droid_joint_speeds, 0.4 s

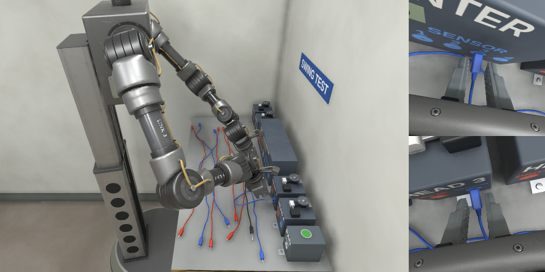R joints 12 38 -42 96 -20 -60 80, 495 -323 831, 49 -10 -87, -21 -98 0, 22. L joints 41 -8 -86 55 -12 -46 94, 531 -153 834, 52 -30 -80, -21 -95 23, 22. Torso joints 916. Base. Camera 146 -963 1590, 13 82 -56, 98 -18 -3

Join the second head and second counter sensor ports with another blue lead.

[-0.23, 0.01, 0.29, 0.45, -0.25, -0.48, 0.36, 0.80, -0.06, 0.21, 0.09, 0.66, -0.08, -0.72, 0.28, 0.80, 0.000, 0.000, 0.000, 0.000]
